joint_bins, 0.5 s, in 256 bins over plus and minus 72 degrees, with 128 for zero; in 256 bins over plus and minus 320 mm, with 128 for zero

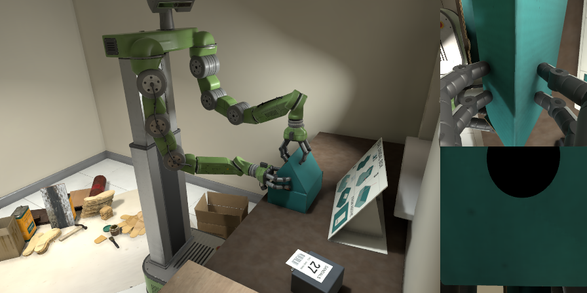R joints -41 0 5 75 -83 -60 34, 586 -11 130, 99 -16 0, 16 99 6, 3, tips 18 -14 146, 18 5 145, -18 8 145, -18 -10 146. L joints -14 18 44 54 62 -150 -110, 584 70 196, 4 -1 -100, 99 -11 4, 48, tips 18 32 146, 18 -33 146, -18 -32 146, -18 32 146. Torso joints 749. Base. Camera 868 -1072 768, -45 80 -40, 88 47 -5

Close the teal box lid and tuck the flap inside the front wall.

113 103 132 152 140 117 131 47 128 126 128 128 133 129 128 133 128 128 125 128 127 124 128 135 125 131 126 62 128 128 128 128 128 128 128 128 128 128 128 128 128 128 128 128
